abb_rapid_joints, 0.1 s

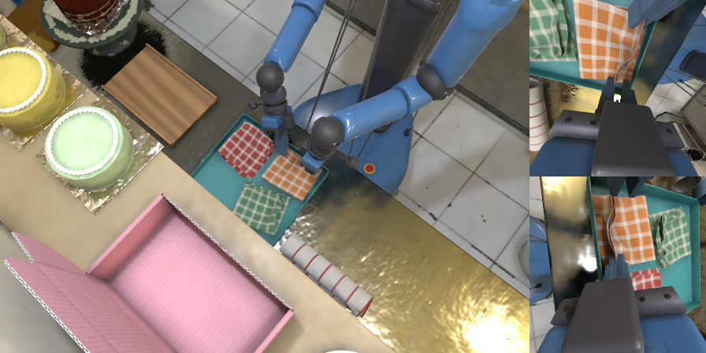R joints -17 -10 98 28 -58 -99, 435 -15 855, 36 53 -77, 85 14 50, 3. L joints -18 -1 104 3 -98 -63, 429 91 891, 8 -8 -99, -99 -15 -7, 16. Torso joints 776. Base. Camera 796 341 2078, -20 -26 -94, -68 73 -5
T_ROB_R: MoveAbsJ [-16.7,-10.5,98.1,28.5,-58.0,-99.1], vmax, fine, tool0;
T_ROB_R: g_MoveTo 2.7;
T_ROB_L: MoveAbsJ [-17.9,-1.0,104.3,2.9,-97.6,-62.9], vmax, fine, tool0;
T_ROB_L: g_MoveTo 15.7;
Set_torso [775.6];
Set_base [0.0,0.0,0.0];

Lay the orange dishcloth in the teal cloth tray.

T_ROB_R: MoveAbsJ [-16.7,-10.5,98.1,28.5,-58.0,-99.2], vmax, fine, tool0;
T_ROB_R: g_MoveTo 0.0;
T_ROB_L: MoveAbsJ [-16.7,2.0,101.5,3.0,-99.0,-64.1], vmax, fine, tool0;
T_ROB_L: g_MoveTo 1.7;
Set_base [0.0,0.2,0.0];
